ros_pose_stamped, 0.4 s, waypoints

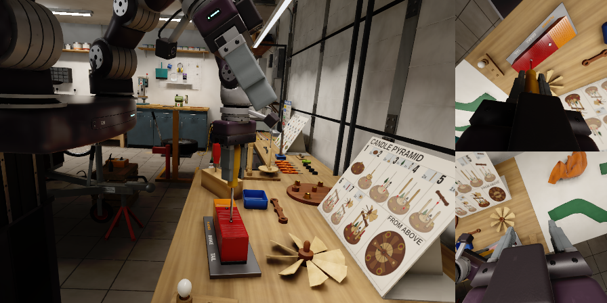R 437 -263 380, 56 -10 -82, -18 -98 0, 70. L 411 -32 200, 1 -1 -100, 70 71 0, 27. Base. Camera 388 -634 386, 1 98 -22, 100 0 5
right_pose: {position: {x: 0.4372, y: -0.2627, z: 0.3804}, orientation: {x: 0.951, y: -0.087, z: 0.295, w: 0.028}}
right_gripper: {position: 0.0700}
left_pose: {position: {x: 0.4111, y: -0.0321, z: 0.2003}, orientation: {x: 0.380, y: 0.925, z: -0.004, w: 0.007}}
left_gripper: {position: 0.0269}
base: {forward: 0.0000, left: 0.0000, turn_left: 0.000}

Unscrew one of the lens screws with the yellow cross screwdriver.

right_pose: {position: {x: 0.4388, y: -0.2622, z: 0.3798}, orientation: {x: 0.951, y: -0.087, z: 0.295, w: 0.029}}
left_pose: {position: {x: 0.4120, y: -0.0317, z: 0.2036}, orientation: {x: 0.578, y: 0.816, z: -0.001, w: 0.004}}
left_gripper: {position: 0.0000}
